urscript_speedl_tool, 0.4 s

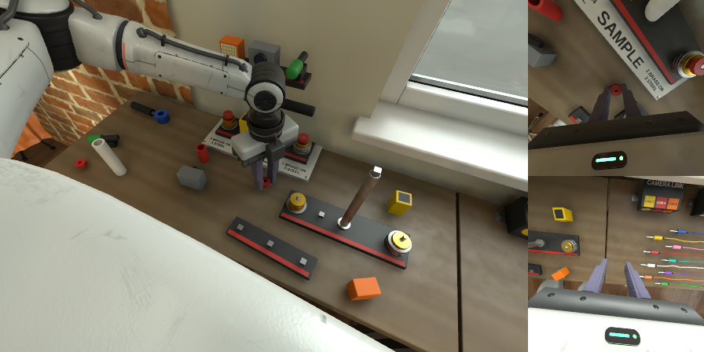R 433 345 105, 0 100 0, 88 0 -47, 42. L 3 485 338, 0 100 0, 85 0 53, 26. Base. Head 28 54. Camera 513, 0 81 59, 100 0 0

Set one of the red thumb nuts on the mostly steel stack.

speedl(in_tool([0.000, 0.000, 0.000, 0.00, 0.00, 0.00]), a=5) # right
rq_move(172) # right
speedl(in_tool([-0.161, 0.152, -0.121, 0.00, 0.00, 0.07]), a=5) # left
rq_move(254) # left
set_base([0.000, 0.000, 0.000])
set_head([0.00, 0.00])
